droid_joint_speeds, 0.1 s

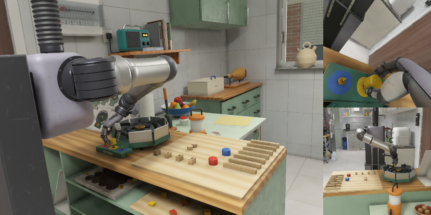R joints 93 2 65 84 -42 -60 -89, 326 151 58, -3 -2 -100, -87 49 1, 22, tips 12 23 104, 20 56 105, 4 58 105, -8 36 47. Torso joints 838. Base. Camera -286 -678 390, 74 65 -20, 65 -76 -8

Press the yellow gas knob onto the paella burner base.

[-0.05, -0.02, -0.03, -0.05, -0.01, 0.01, -0.04, 0.91, 0.000, 0.000, 0.000, 0.000, 0.000, 0.000, 0.000, 0.000, 0.000, 0.000, 0.000, 0.000, 0.000, 0.000, 0.000, 0.00]
